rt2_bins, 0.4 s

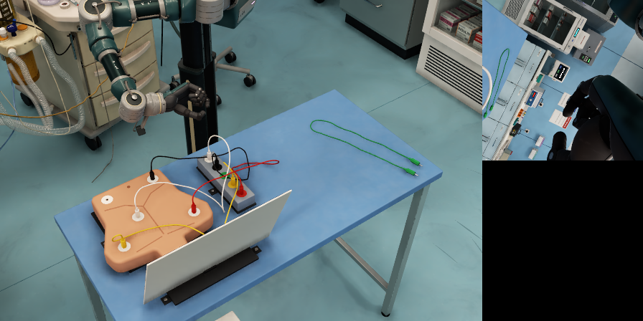R 214 -451 258, 95 21 -23, -21 98 1, 11, tips 17 29 106, 18 66 108, 7 44 74, -10 40 66, -21 39 60. Base. Camera 913 -1600 1340, -33 64 -69, 89 45 -1

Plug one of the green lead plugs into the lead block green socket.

0 128 128 128 128 128 128 225 128 128 128 128 128 128 128 128 128 128 128 128 128 128 128 140 209 170
